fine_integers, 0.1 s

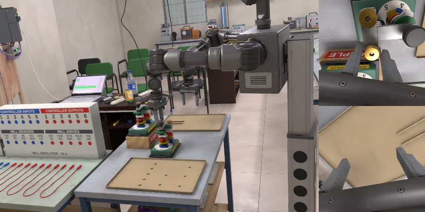R 550 -200 151, 0 0 -100, 99 -14 0, 86. L 585 155 165, 0 0 -100, 15 99 0, 34. Base. Camera -292 1690 746, 47 -84 -27, -88 -46 -12
55037,-19988,15126,-23684,-20621,-26,8574,58498,15454,16467,2406,31314,8,3373,0,0,0

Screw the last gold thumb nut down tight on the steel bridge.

55035,-19989,15136,-23685,-20620,-25,8574,58519,15451,16547,2406,31316,8,872,-1,1,-2
